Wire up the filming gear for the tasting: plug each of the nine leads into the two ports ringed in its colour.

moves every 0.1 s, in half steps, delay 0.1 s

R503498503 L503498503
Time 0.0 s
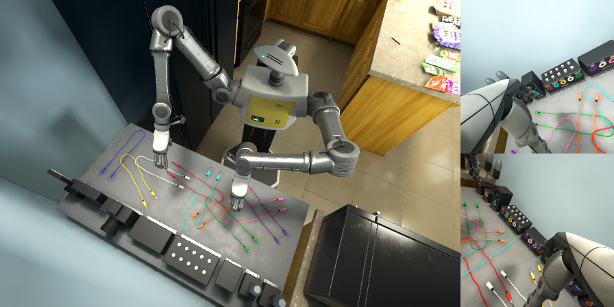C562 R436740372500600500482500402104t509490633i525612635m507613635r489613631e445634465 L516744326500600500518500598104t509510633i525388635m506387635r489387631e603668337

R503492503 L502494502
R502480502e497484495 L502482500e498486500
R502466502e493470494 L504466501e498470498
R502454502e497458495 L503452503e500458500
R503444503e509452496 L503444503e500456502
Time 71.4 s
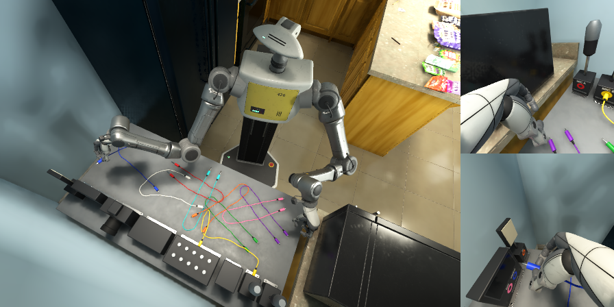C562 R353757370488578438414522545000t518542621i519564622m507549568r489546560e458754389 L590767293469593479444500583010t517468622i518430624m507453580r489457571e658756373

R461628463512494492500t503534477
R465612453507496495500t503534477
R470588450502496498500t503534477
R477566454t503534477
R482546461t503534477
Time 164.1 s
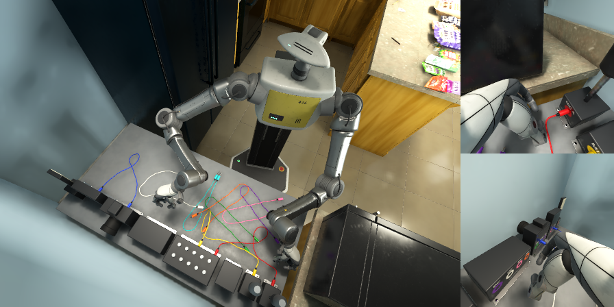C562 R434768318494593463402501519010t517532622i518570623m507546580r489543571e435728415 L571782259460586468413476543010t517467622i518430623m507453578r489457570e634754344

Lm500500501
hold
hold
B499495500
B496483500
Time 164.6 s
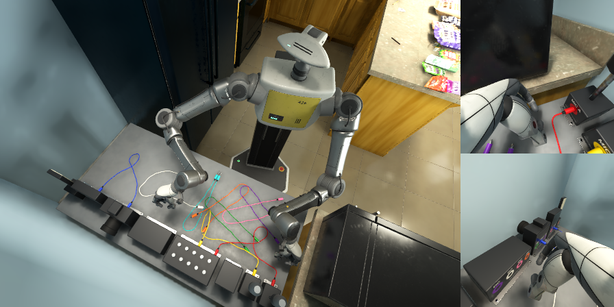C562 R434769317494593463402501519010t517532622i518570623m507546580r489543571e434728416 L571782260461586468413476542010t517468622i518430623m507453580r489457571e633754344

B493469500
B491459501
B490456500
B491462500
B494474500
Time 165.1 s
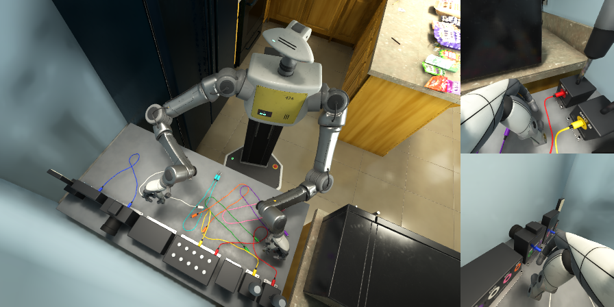C562 R418769325494593463402501519010t517532622i518570623m507546580r489543571e419728422 L555782268461586468413476543010t517468622i518430623m507453580r489457571e618754351

B498489500
hold
hold
hold
hold
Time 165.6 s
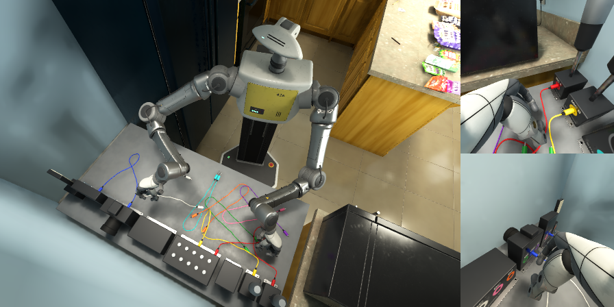C562 R413768326493593463402500518010t517532622i518570623m507546580r489543571e413728424 L551783269460586469413475542010t517468622i518430623m507453580r489457571e612754353

hold
hold
hold
hold
hold
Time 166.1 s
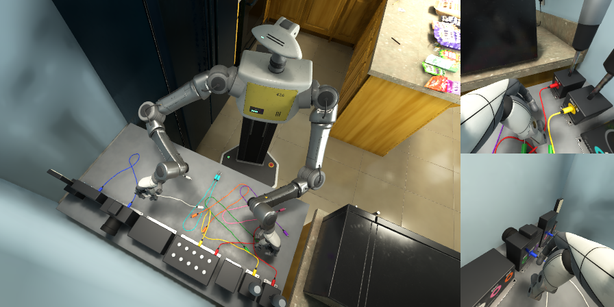C562 R412769327494593463402501519010t517532622i518570623m507546580r489543571e413728425 L549782270461586468413476542010t517468622i518430623m507453580r489457571e612754353

R520508504498484500500
R541520507498468502500
R554526508496458501500
R558526507494448499500
R558526507494442499500e484480544
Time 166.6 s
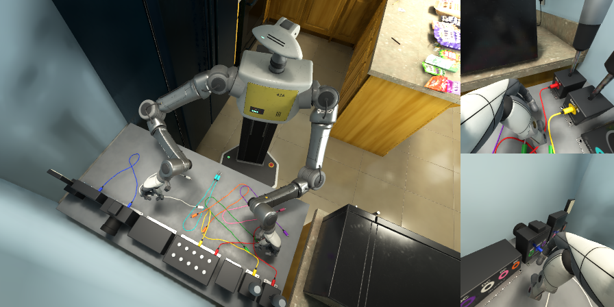C562 R421773327503592460400500493010t517532622i518570623m507546580r489543571e411728433 L549782270461586468413476542010t517468622i518430623m507453580r489457571e612754353

R558524507494440499500e483474541
R556522506495438497500
R556522504495438497500
R556522504495438497500
R554522504495438495500
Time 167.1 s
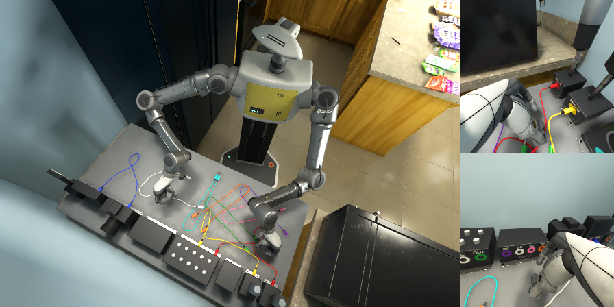C562 R437780328526590465420500440010t517532622i518570623m507546580r489543571e408722442 L550782270461586468413476542010t517468622i518430623m507453580r489457571e612754353

R552526503495438495500e490472500
R554530504497438495500e491474486
R554532504497440493500e494480472
R553534502497446493500e497482460
R545532502497456495500
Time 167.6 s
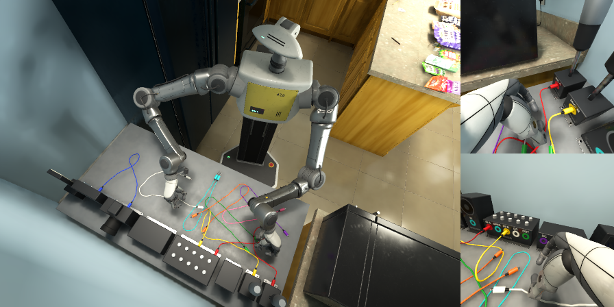C562 R453789329545588483465500406010t517532622i518570623m507546580r489543571e406716438 L550782270461586468413476542010t517468622i518430623m507453580r489457571e612754353

R536528502499466496500
R522516501500480498500
hold
R502498502
hold
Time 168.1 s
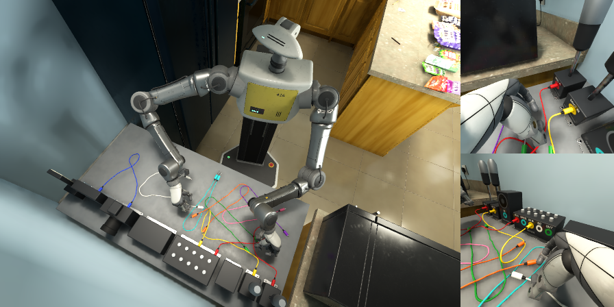C562 R459794330549587493486500401010t517532622i518570623m507546580r489543571e406714432 L549782270461586468413476542010t517468622i518430623m507453580r489457571e612754353

hold
hold
R504498501
R504498501
hold
hold
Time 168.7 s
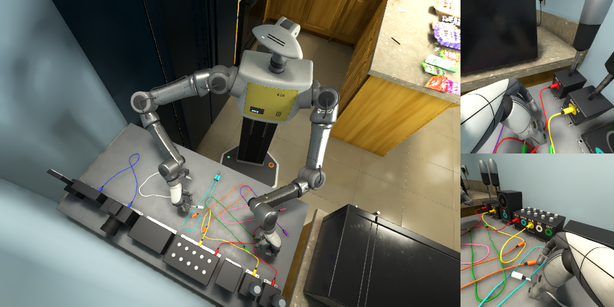C562 R460794330549587493485500401010t517532622i518570623m507546580r489543571e406714432 L550782270461586468413476542010t517468622i518430623m507453580r489457571e612754353

R525516497
R548534494500498500500
R550538495500496500500
R540532495
R525528497
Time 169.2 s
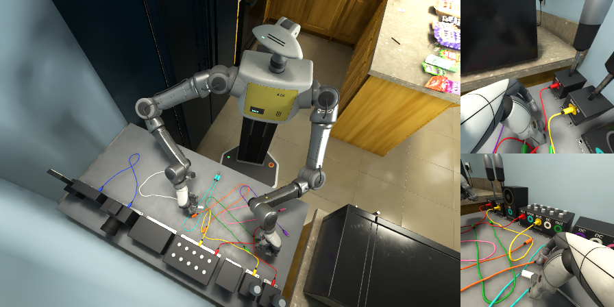C562 R469802328550587494487500401010t517532622i518570623m507546580r489543571e410725429 L550782270461586468413476542010t517468622i518430623m507453580r489457571e612754353

R514526501
R508522502
R503516503
R502510502
hold
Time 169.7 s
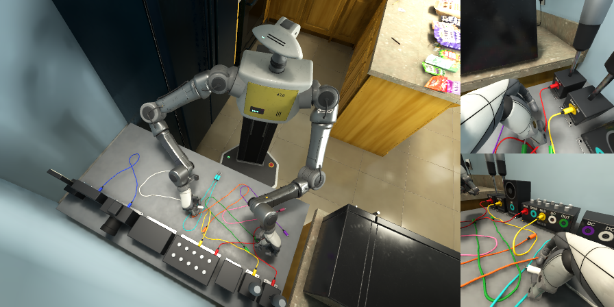C562 R471808328550587494487500401010t517532622i518569623m507546580r489543571e413730429 L550782270461586468413476542010t517468622i518430623m507453580r489457571e612754353

hold
R502498500498500500500t500501500i500499500
R502498500498500498500t501504500i501496500
hold
Rt501504500i501496500
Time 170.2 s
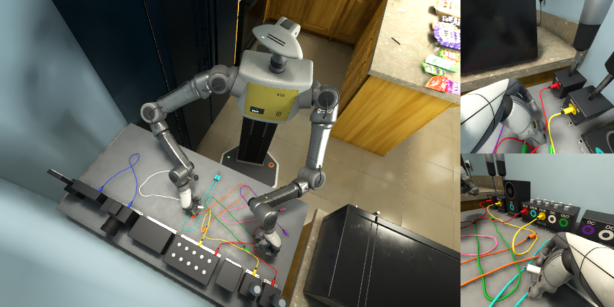C562 R471808328551586493487500401006t517534622i519567623m507547580r489543571e413730429 L550782270461586468413476542010t517468622i518430623m507453580r489457571e612754353

Rt501504500i500496500
Rt501504500i500496500
Rt501504500i500496500
Rt501508498i501492497
Rt503524489i505477486m500500497r500500497
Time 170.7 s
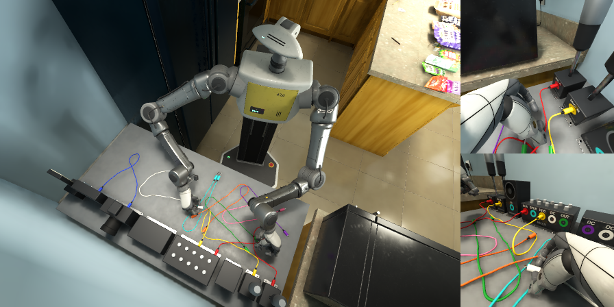C562 R471808328551586493487500401001t517537622i519564624m507547580r489543571e413730429 L550782270461586468413476542010t517468622i518430623m507453580r489457571e612754353

Rt505537479i508466474
Rt506540475i509464470m500500496r500500497
Rt506539476m500500497r500500497
R502496502t506539475m500500497r500500497
R502482502500500502500t505537475m500500497r500500497
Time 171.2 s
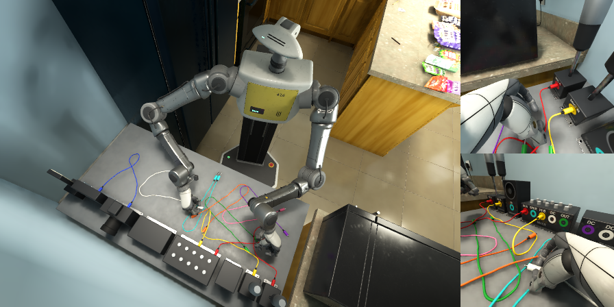C562 R471808328551586493487500401000t518542622i519564623m507547575r489543566e413730429 L550782270461586468413476542010t517468622i518430623m507453580r489457571e612754353

R503466503t505537475m500500497r500501497
R503452503502500502500t505537475m500500497r500501497
R503442503t505537476m500500497r500501497
R502436502t505536475m500500497
R502436500t505536475m500501497r500501498e480448487
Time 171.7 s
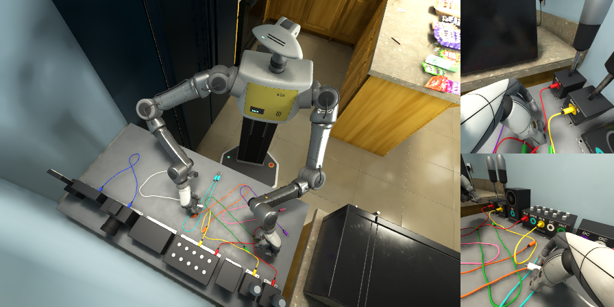C562 R471795328549587494487500401000t518543622i519564623m507547570r489545562e409721429 L550782270461586468413476542010t517468622i518430623m507453580r489457571e612754353

R504444501t505536475
R504452501t505536475m500501499r500502499
R502472502t505534477i509463472m500501499
R502490502t504530481i508467477m500501498r500501498
Rt503525485i506470482m500501497r500501498
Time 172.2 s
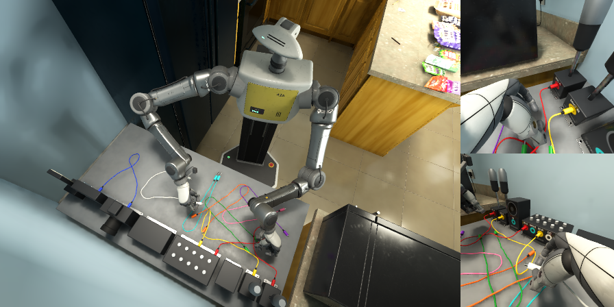C562 R471785328549587494487500401000t518542622i519564623m507548567r489547560e406713428 L550782270461586468413476542010t517468622i518430623m507453580r489457571e612754353

Rt502521489i505475487r500501498
Rt501517492i504479490m500501499 B500500499
Rt502518491m500500501r500500501 B500500489
Rt502520490i504480489 B499501473
Rt502521489i504480488m500500502 B499502456
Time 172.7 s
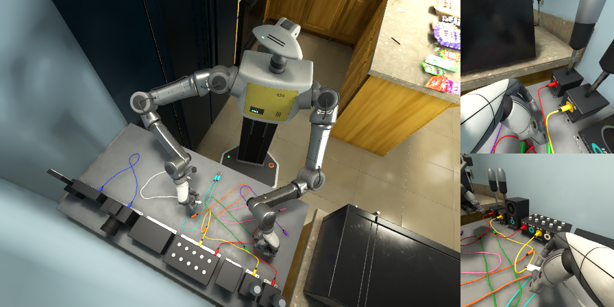C562 R468786330549587493485500401000t518540622i519562623m507549566r489547559e406713430 L546782270460586469414476544010t517468622i518430623m507453580r489457571e611754353

Rt502522489i504479488m500500501 B499502445
Rt503523489i505478487 B499502441
Rt503523489 B499501445
Rt503524488i505477486 B500501456
Rt503525487i505476485 B500501473
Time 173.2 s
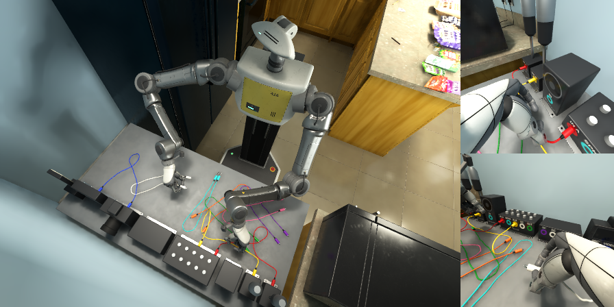C562 R446786351547587483465500406000t518540622i519562623m507549567r489547560e406713461 L510782277455586478424476561010t517468622i518430623m507453580r489457571e591754345

Rt503526486i505475484
Rt503527486
Rt503528485i505474483
Rt503528484
Rt504529484i505473482
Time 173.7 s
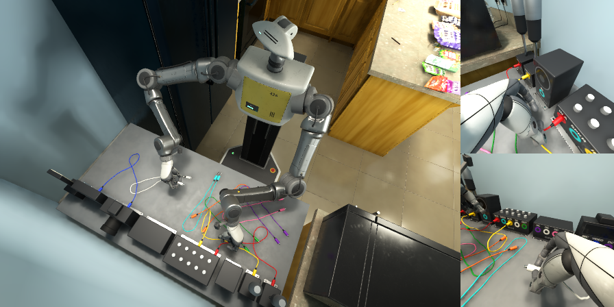C562 R444785354546587482463500407000t518540622i520562623m507549567r489547560e406713468 L505782278454586479426476563010t517468622i518430623m507453580r489457571e587754343

Rt504530483i506472481
Rt504531483
Rt504531483
Rt504531483
Rt504531483
R501496494500506500500t504531483
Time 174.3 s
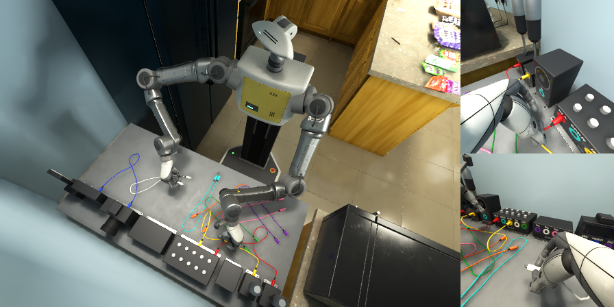C562 R444786354546587482463500407000t518540622i519562623m507549567r489547560e406713468 L505782278454586479426476563010t517468622i518430623m507453580r489457571e587754343

R495494474502522498500t504531482i506472480
R493492457505540497500t505532482i507471480
R491492447507554497500t505535479i508468476
R492494443507562495500t506538475i508466472e530572447
R492494443508568493500t506539474i509465471e535570434
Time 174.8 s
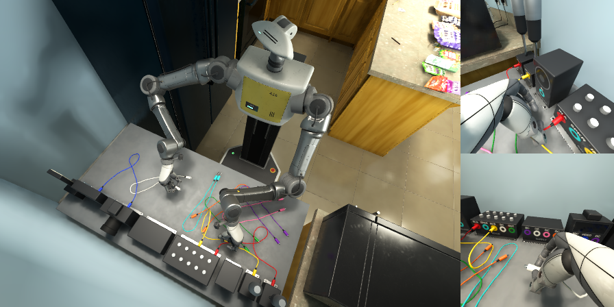C562 R441784344541586471435505424000t518540622i519562623m507549567r489547560e411727461 L505782278454586479426476563010t517468622i518430623m507453580r489457571e587754343

R492496443506570493500t506539474e544570424
R494498445505568495500t506538475e549566417
R495504448504568493500t506537475i509463471e555560410
R493508447502570492500t505536475e562554405
R493516447502570492500t505536476e571548403
